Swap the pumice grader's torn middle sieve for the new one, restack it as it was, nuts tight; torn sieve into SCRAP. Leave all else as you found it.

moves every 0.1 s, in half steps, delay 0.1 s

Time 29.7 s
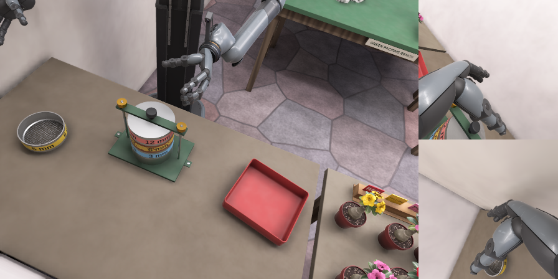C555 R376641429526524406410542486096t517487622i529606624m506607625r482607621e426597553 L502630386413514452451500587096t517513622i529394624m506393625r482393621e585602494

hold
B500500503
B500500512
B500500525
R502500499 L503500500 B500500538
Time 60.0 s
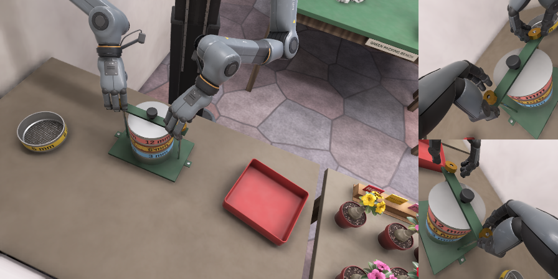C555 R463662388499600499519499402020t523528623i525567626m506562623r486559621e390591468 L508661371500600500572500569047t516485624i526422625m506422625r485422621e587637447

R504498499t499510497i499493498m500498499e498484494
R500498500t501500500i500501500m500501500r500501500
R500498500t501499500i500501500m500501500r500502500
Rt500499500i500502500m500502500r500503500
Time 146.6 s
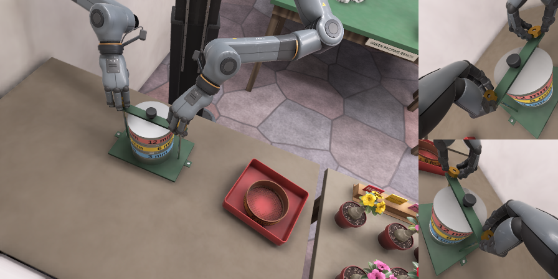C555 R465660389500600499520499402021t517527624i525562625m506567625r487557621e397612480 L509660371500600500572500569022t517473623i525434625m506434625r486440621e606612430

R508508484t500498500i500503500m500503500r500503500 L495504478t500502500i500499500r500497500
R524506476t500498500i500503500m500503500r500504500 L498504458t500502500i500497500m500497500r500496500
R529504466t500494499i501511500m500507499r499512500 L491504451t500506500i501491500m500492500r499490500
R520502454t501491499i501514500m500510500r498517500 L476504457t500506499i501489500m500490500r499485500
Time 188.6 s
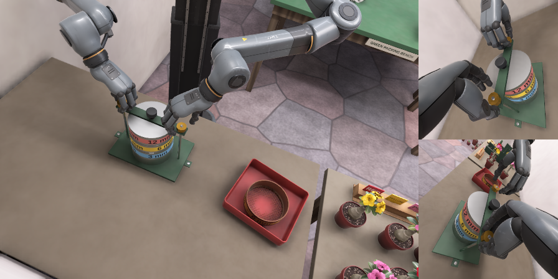C555 R465662389500600500584500446022t517525623i525561624m506564625r486560621e401618479 L509658371500600500595500530046t517484624i526422625m506422625r485422621e608596422

R500500500500516500500t505539482
R500500497500530500500t505536485i499482492r500498500
R500500497500536500500t506538482i498480491m500483493
R499502496500538500500
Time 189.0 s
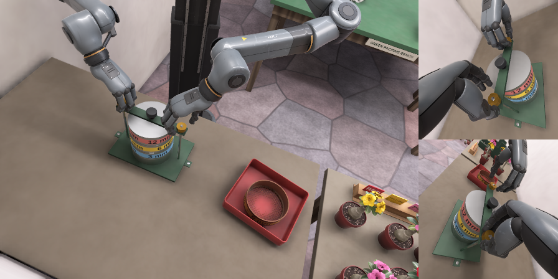C555 R464662390500600500578500437018t514528623i525559624m506565625r486558621e402619481 L509658371500600500595500530046t517484624i526422625m506422625r485422621e608596422

R499502496500540500500t509537484i499483493m500483493e526530523
R496502495500540500500t511536485i499486494
R495502494500540500500t514534487i499488495m500485495
R495502494501538502500t515532488i499489496m500485495
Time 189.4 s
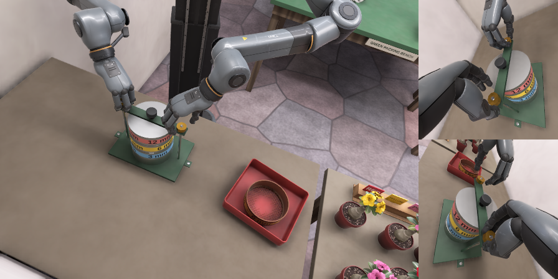C555 R465662390501600500557499418018t509527622i524557623m506567625r487557621e407625486 L509658371500600500595500530046t517484624i526422625m506422625r485422621e608596422

R493502495501524502500t516531489i499491496m500486495
R493502495t517530490i499492497
Rt517529490i499493497
Rt517528490m500483494
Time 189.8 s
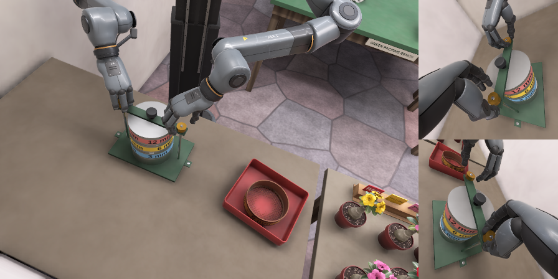C555 R465662389501600500544499410018t509527623i524556623m506567625r487557621e410628488 L509658371500600500595500530046t517484624i526422625m506422625r485422621e608596422

Rt509521494i499493498m500486496r500499500 Lt500502500i500497500m500498500r500498500
Rt500506499i500498499m500495499 Lt500508500i501492500m500492500r499492500
Rt496498500i500501500m500501500r500501500 Lt500513500i501487500m500487500r499487500
R492502496501504502500t497498500i500502500m500502500r500502500 Lt500512500i501488500m500488500r499488500
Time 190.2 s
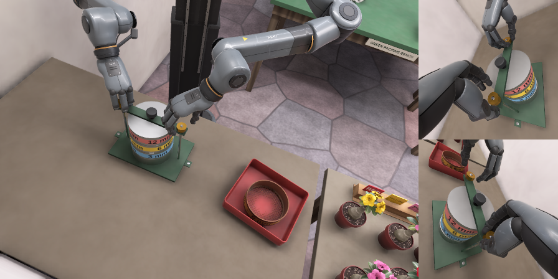C555 R466662389501600500543499410016t516528623i524555623m506567625r487556621e410628488 L509658371500600500595500530050t517487624i527419625m506419625r484419621e608596422

Rt498498499i500503500m500502500r500503500
Rt499498499i500503500m500503500r500504500
Rt500494499i501509500m500506500r499508500
Rt502491500i502519501m500512500r499515500
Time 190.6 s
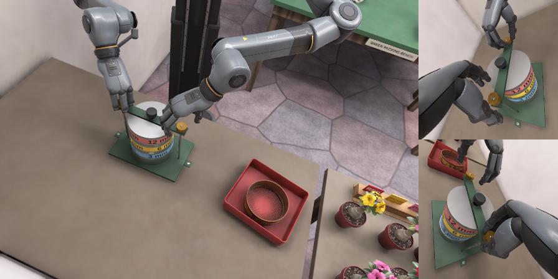C555 R465662389500600500542500409021t513526623i524557623m506569625r486559621e410628488 L509658371500600500595500530074t517498624i528408625m506408625r483408621e608596422

Rt503487501i503528501m500518500r498519500
Rt503485501i503534499m500520499r499515500
Rt502484501i502522500m500516500r499516500
Rt501488500i501514500m500508500r499515500
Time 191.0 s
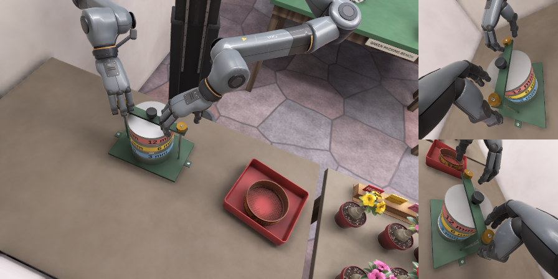C555 R464662389500600500542500409056t516513623i527584624m506587624r485578621e410628488 L508658371500600500595500530074t517499624i528408625m506408625r483408621e608596422

Ri500501501m500501500
Ri500496501m500498500
hold
hold
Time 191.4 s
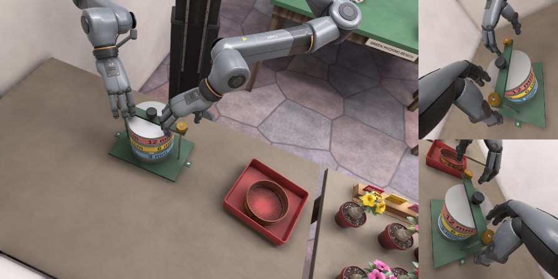C555 R464662389500600500542500409077t516501623i528595624m506594624r483592621e410628488 L509658371500600500595500530074t517499624i528408625m506408625r483408621e608596422

R500498500 L500498500
R500496500 L500496500
R500492500 L500492500
R500480500 L500484500e503488498
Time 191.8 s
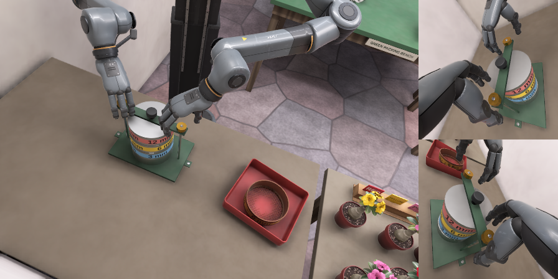C555 R464662389500600500542500409075t516501623i528593625m506593624r483593621e410628487 L509657371500600500595500530074t517499624i528408625m506408625r483408621e608596422

R494464499497502500500 L504472502500498500500e509480498
R469454496490510497500 L518464506498492504500
R442454495483518495500 L536462513495484507500
R427458494481522495500 L552470517495476509500
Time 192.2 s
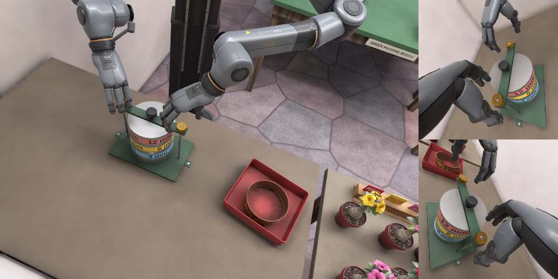C555 R461655388501600497539497408075t516501623i528593625m506593624r483593621e409627489 L510652371499600499594501533074t517499624i528408625m506408625r483408621e611593423

R424466494479524493500 L560482521496472511500
R439478494483518495500 L563488521494470512500
R462488494490512497500 L563490519493470511500
R482494497 L559490517493470511500
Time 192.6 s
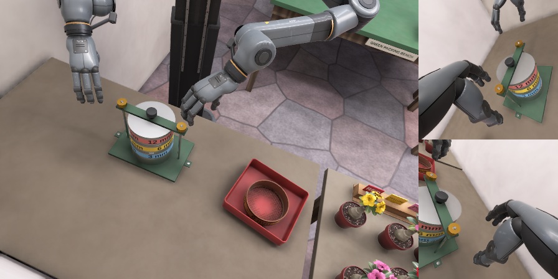C555 R446648386504598483523482404075t516501623i528593625m506593624r483593621e410625500 L522647375492599494585511551074t517499624i528408625m506408625r483408621e625593435

L554492516496472511500
L541494513496480508500
L526496510498488504500
L511500504
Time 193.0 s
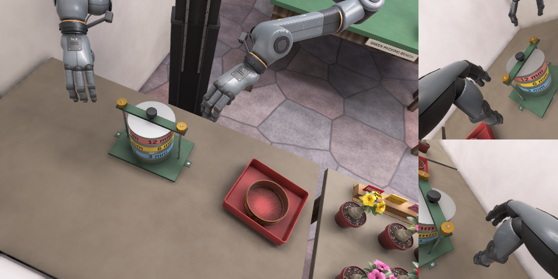C555 R444647386504598481521480404075t516501623i528593625m506593624r483593621e410625501 L534644379486598487572519566074t517499624i528408625m506408625r483408621e634594449

hold
L499502498500500500500
L500500500
hold
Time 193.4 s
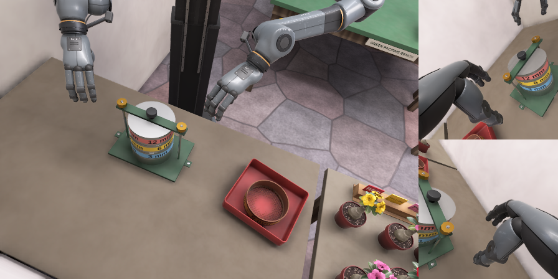C555 R444647385504598481520481404075t516501623i528593625m506593624r483593621e410625501 L535644379486598486571520568074t517499624i528408625m506408625r483408621e635594451

hold
hold
hold
hold
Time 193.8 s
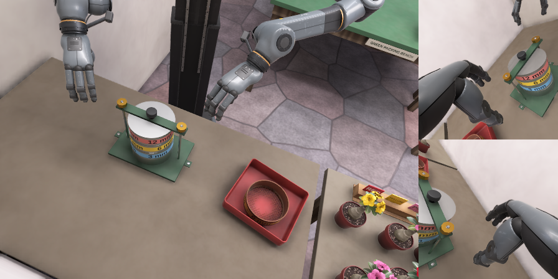C555 R444647386504598481521481404075t516501623i528593625m506593624r483593621e410625501 L535644379485598486571520568074t517499624i528408625m506408625r483408621e635594451

hold
hold
hold
hold
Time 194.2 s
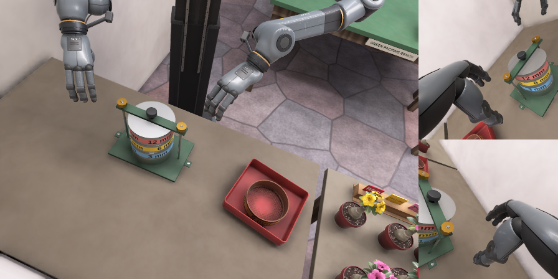C555 R444647386504598481521481404075t516501623i528593625m506593624r483593621e410625501 L535644379485598486571520568074t517499624i528408625m506408625r483408621e635594451

hold
hold
hold
hold
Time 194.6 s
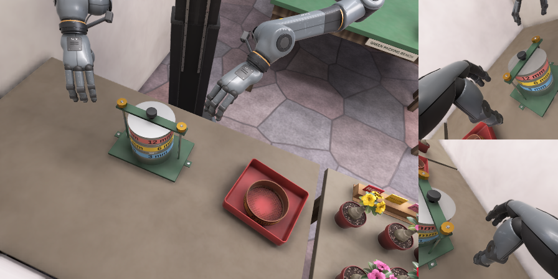C555 R444647385504598481521481404075t516501623i528593625m506593624r483593621e410625501 L535644379485598486571520568074t517499624i528408625m506408625r483408621e635594451

done
